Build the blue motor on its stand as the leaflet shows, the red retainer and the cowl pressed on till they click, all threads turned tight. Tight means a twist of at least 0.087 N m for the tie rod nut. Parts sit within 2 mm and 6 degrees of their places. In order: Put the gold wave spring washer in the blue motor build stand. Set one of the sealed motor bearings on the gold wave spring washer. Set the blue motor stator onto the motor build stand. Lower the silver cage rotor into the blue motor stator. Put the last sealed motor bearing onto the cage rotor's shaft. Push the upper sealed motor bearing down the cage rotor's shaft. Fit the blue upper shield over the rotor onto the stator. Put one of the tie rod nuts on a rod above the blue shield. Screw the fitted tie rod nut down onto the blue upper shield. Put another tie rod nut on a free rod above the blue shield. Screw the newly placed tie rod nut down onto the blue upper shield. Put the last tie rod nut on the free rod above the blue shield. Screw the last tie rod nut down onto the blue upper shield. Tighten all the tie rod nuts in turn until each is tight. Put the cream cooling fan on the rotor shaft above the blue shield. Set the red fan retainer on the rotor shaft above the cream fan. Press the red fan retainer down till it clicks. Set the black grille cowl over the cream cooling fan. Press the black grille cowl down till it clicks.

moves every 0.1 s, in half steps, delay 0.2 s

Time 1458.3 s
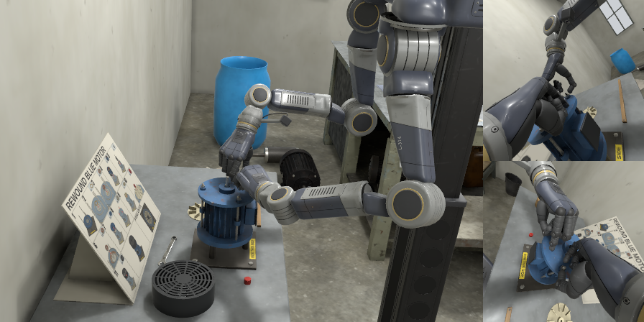C525 R509677593498600496454496411009t517530607i518564608m507543574r490540566l479539560e593640630 L516676579473574562531567433000t521456580i517449625m506456574r490460566l478461559e593630488

Li503516493
hold
Rt500505500i500495500 Li503517493
R499500502
Ri500494500
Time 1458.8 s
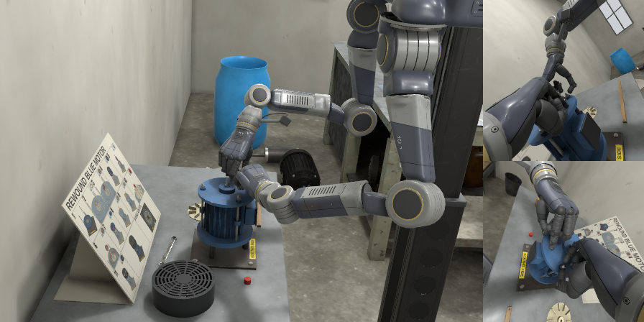C525 R509677593498600496454496411009t517530607i518564608m507543574r490540566l479539560e593640630 L515676579473574562531567433000t521456580i517450625m506456574r490460566l478461559e593630488

R497500501i500494500 Li504517493
Rt500501500i501494500
Rt500499499i501494499
Ri500498499
Rt501502498i501497497m500500498r500500498l500500498
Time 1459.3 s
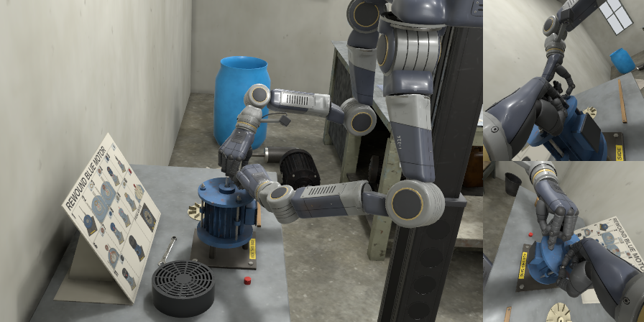C525 R508677593498600496454496411000t517534607i519556609m507543574r490540566l479539560e592640630 L515676580473574562531567433000t521456580i517452625m506456574r490460566l478461559e593630488

Ri501497497m500500497r500500497l501500497
Rt500504498i501495497m500500497
Rt500503499m500500497r500500497l501501497
Rm500500497r500500497
R501500503m500500497l500500498
Rm500500497r500500497l500500498
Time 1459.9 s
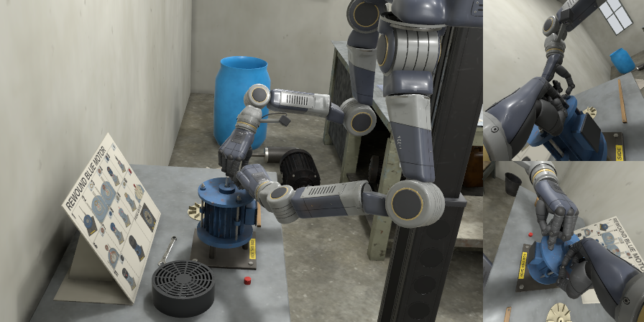C525 R508677593498600496454496411000t518535606i519555608m507543571r490540563l479540556e592640630 L515676580473574562531567433000t521456580i517452625m506456574r490460566l478461559e593630488

Li503515493
Rm500500497r500501498l500501498
Li504516493
hold
Rm500501499r499501499 Li503515493
Rt500505497i501493496m500501500
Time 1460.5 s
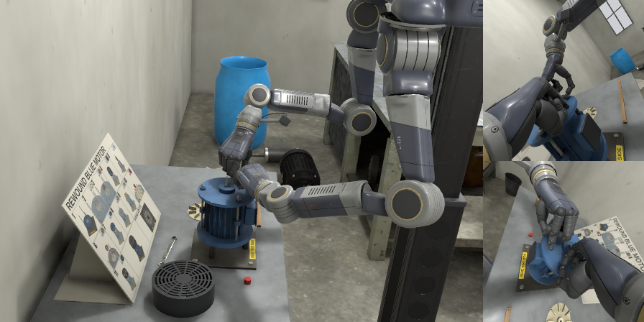C525 R508677593498600496454496411000t517535606i519555608m507544565r490541558l479541553e592640630 L515676580473574562531567433000t521456580i517452624m506456574r490460566l478461559e593630488

R501502503t501511495i502488493m500500501r500501500l500500501
Rt501511494m500500502
Rt501512494i502487492r500500501 Li504517492
R501504503t501513493i500487491
Ri500486491 Li504518492
R501504503t502514493
